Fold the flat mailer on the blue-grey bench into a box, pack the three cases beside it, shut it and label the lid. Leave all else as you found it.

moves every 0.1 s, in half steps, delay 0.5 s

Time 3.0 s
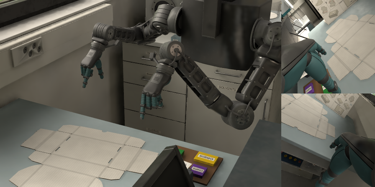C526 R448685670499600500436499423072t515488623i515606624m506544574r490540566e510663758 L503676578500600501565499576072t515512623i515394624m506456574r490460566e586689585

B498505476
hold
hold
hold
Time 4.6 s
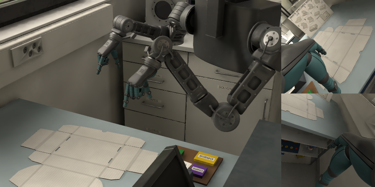C526 R459685694499600500422499438072t515488623i515606624m506544574r490540566e542670764 L494676592500600501579499562072t515512623i515394624m506456574r490460566e576689583

R465504410500484500500 L475536409500472500500e511488449
R460504400500482500500 L472542399500468502500
R458504398500480500500 L472542397500466502500
R460506398500480500500 L477536411500472500500
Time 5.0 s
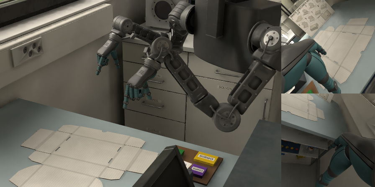C526 R458685690499600500423499436072t515488623i515606624m506544574r490540566e537677758 L493678589501600500576499565072t515512623i515394624m506456574r490460566e576688578

R460506396498482500500 L482528429498478500500
R460506398498482500500e407474447 L490518459498486502500
R460504402498482500500e422496430 L497508484
R460504400498482500500e435516414
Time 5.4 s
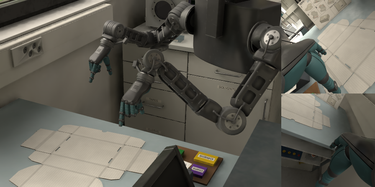C526 R448687667500600500434500425072t515488623i515606624m506544574r490540566e514671756 L487687566500600501557499582072t515512623i515394624m506456574r490460566e578686570

R462506396498480500500e446528399
R462506394498480500500
R462504396498480500500
R462504396498480502500
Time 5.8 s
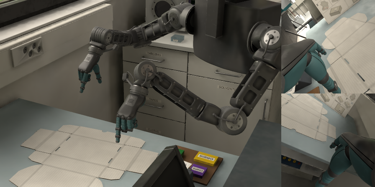C526 R441688648500600501443501418072t515488623i515606624m506544574r490540566e493665745 L485691558500600500550500587072t515512623i515394624m506456574r490460566e578685569

R460504396500480502500
R460506398500482500500
R460504398498482500500
R460506398498482502500
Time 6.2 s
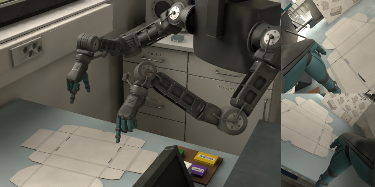C526 R432689626501600500456501410072t515488623i515606624m506544574r490540566e483670722 L485691558500600500550500587072t515512623i515394624m506456574r490460566e578685569

R460506398498482502500
R467504410500482500500
R474504429500486500500
R483504457
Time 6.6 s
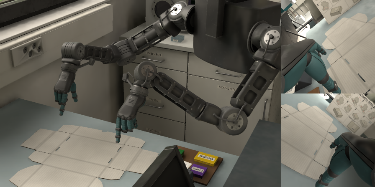C526 R423690604501600500469501405072t515488623i515606624m506544574r490540566e476668698 L485691558500600500550500587072t515512623i515394624m506456574r490460566e578685569

R493502484498498502500
hold
hold
hold
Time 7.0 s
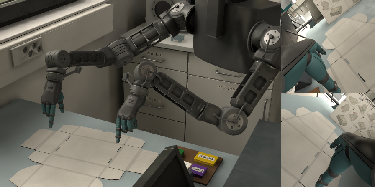C526 R416690585501600501482501402072t515488623i515606624m506544574r490540566e474659676 L485690558500600500550500587072t515512623i515394624m506456574r490460566e578685569

Le501488476
Le505470444
L500498498e506456428
R500500498 Le504448426
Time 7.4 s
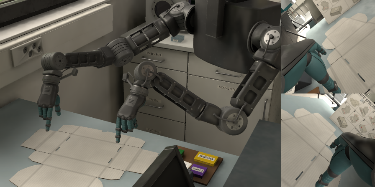C526 R415691583500600500483500402072t515488623i515606624m506544574r490540566e475658673 L485691558500600500550500587072t515512623i515394624m506456574r490460566e578685569

Le504444430
L500500502e502440436
Le501434442
L500500500e499430448
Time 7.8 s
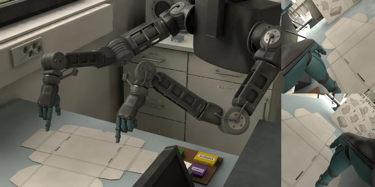C526 R415691583500600500482500402072t515488623i515606624m506544574r490540566e475658673 L485690558500600499550501587072t515512623i515394624m506456574r490460566e579679559

Le497428454
Le496426460
Le494422466
Le492420472
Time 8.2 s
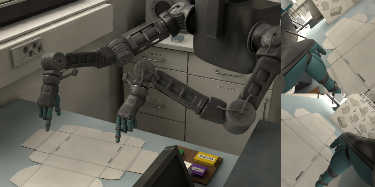C526 R415691583500600500482500402072t515488623i515606624m506544574r490540566e475658673 L485690558500600499550501587072t515512623i515394624m506456574r490460566e579667545

L500500500e491418478
Le489416485
Le489416491
Le486414499
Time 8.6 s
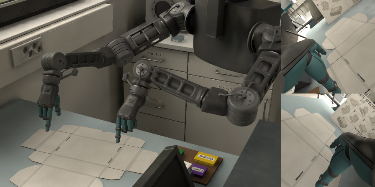C526 R415691583500600500482500402072t515488623i515606624m506544574r490540566e475658673 L485690558499600499550501587072t515512623i515394624m506456574r490460566e578650536

Re500498500 Le486412505
Le490426507
hold
L500500502
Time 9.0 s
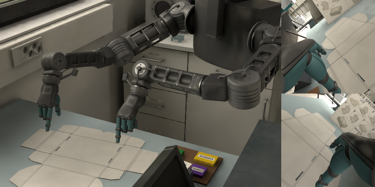C526 R415691583500600500482500402072t515488623i515606624m506544574r490540566e475658673 L485691558499600499550501587072t515512623i515394624m506456574r490460566e576633533

hold
hold
hold
R500506500e500504498 L500506500e500500500
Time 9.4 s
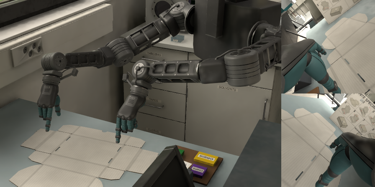C526 R415691583500600500482500402072t515488623i515606624m506544574r490540566e475658673 L485690558499600500550501587072t515512623i515394624m506456574r490460566e574619534

R500520500e500520498 L500520500e500514500
R500538500e500534498 L500536500e500534500
R500548500e500542500 L502546500e500544500
R500548500e500542500 L500548500e500544500
R500542500e500542500 L500542500e500542500
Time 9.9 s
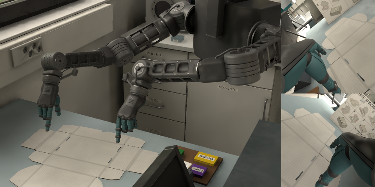C526 R415692583500600500482500402072t515488623i515606624m506544574r490540566e475658673 L485692558499600500550501587072t515512623i515394624m506456574r490460566e574619534

R500528500e498536500 L500530500e502534500
R500512500e498522498 Le502518500
hold
hold
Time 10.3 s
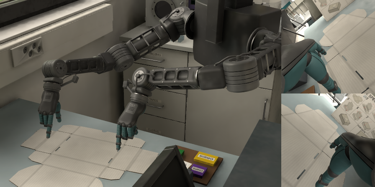C526 R415701583500600500482500402072t515488623i515606624m506544574r490540566e475666673 L485700558499600500550501587072t515512623i515394624m506456574r490460566e574627534

hold
hold
R498518504 L496518502502502498500
R494534506500502500500 L492534502
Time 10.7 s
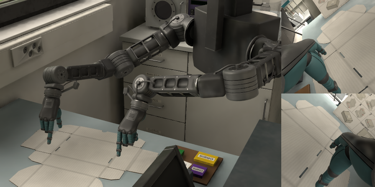C526 R415704583500600500482500402072t515488623i515606624m506544574r490540566e475671673 L485704558499600500550501587072t515512623i515394624m506456574r490460566e574632534

R495540510 L490540505500502498500
R494536508500502500500 L490536503500502500500
R496524506 L494524502500502500500
R498508500
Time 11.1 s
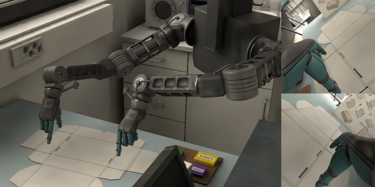C526 R414707583500600500482500402072t515488623i515606624m506544574r490540566e475671673 L485706558500600500551500586072t515512623i515394624m506456574r490460566e574632534

hold
hold
R500500500
R500504500 L500504500
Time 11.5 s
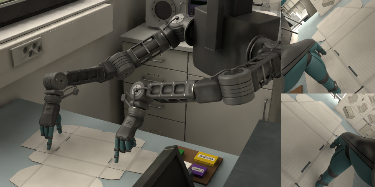C526 R414713585500600500481500402072t515488623i515606624m506544574r490540566e476674674 L483712559501600500552499586072t515512623i515394624m506456574r490460566e572636535

R500508500 L500508500
R500512500 L500512500
R500514502 L500510500
R502514502 L502510500
R504514506502502498500 L502510502
R511514523502506498500 L506512508500504500500
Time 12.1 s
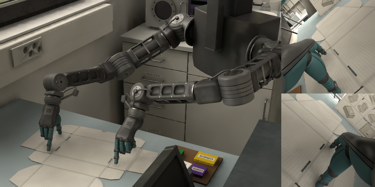C526 R413713584500600500481500402072t515488623i515606624m506544574r490540566e476674674 L483713559501600500552500586072t515512623i515394624m506456574r490460566e571637535

R521514545502508500500t500502501 L511514515500508500500
R530516562502512500500 L518512527502514498500
R534516570502516498500 L522512535502516498500
R536516570502518498500i500498501 L522514535500516500500
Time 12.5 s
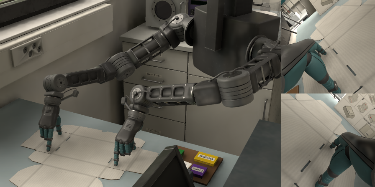C526 R413714584500600499481499402073t515486623i516605624m506544574r490540566e476674674 L483715559500600500552500586072t515513623i515394624m506456574r490460566e571638536

R538516568502518498500t502499500 L518514529500518500500i501503501
R538518568500516498500i500497501 L516512529500518498500
R538518568500516498500t503499500i500497501 L516512529500518498500
R538518568502518498500i500497501 L516514531500518500500i501504501
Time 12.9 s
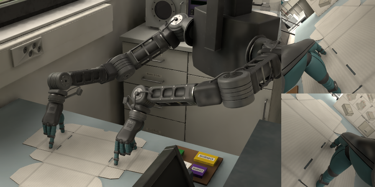C526 R418714594500600500472500404072t514489623i515607623m506544574r490540566e477682687 L484715563500600501559499581073t515512623i515392623m506456574r490460566e573638534

R540518568502518498500 L516512529500518500500i501504502
R542518566502518498500 L514512531500518500500
R542518566502516498500t503501501 L514514531500516498500
R537518558502514498500 L512514527500514498500t501499501i502504502
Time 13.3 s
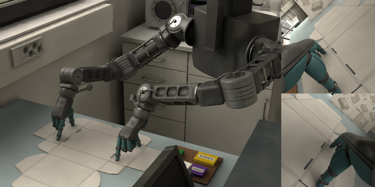C526 R423714605499600499462499407073t514487623i515606624m506544574r490540566e481687703 L486715567501600501567499574073t515513623i515393623m506456574r490460566e574638533

R531516546502512498500 L511512523500512500500
R522516529 L511514517500508500500i502505502
Lt503499501
hold
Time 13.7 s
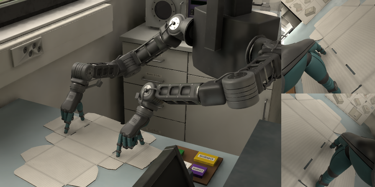C526 R430714618499600499451499413073t514487623i515605624m506544574r490540566e485689718 L488715572500600500576500565073t514513623i514393623m506456574r490460566e575638533

L508514508t503498501
hold
Rt503501500
R508512506 L508510508
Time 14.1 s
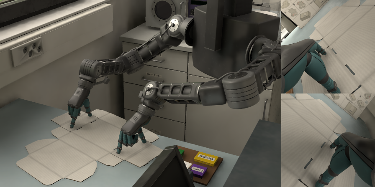C526 R434714624499600499446499416072t515488623i515605624m506544574r490540566e487688724 L488715575500600500580500560072t514513623i515394624m506456574r490460566e575638533

R510490505502498498500t504502501 L508490508t503497501
R512466499502494500500t503502501 L507470512500500500500t502493502i501507502
R515462483500476506500t500501501i500501500 L504462530496496504500t500489501i499512501
R518476467501458512500t497499500i500503499 L499468550491494511500t499487499i499511500
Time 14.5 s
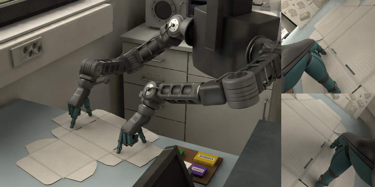C526 R434714624499600499446499416072t515487623i515605624m506544574r490540566e487688724 L488715575500600500580500560072t514513623i515395624m506456574r490460566e575638533

R524492461503450514500 L500484568489492513500t499489496i499507498e452494537
R526500462503448514500e489498477 L502498576487490513500t499490491i500508489e443500547
R526502462501448514500 L503504578487490515500t500488484i500511482e441510553
R526504460501448512500 L503506578487490515500t501487489i501510490e441516559
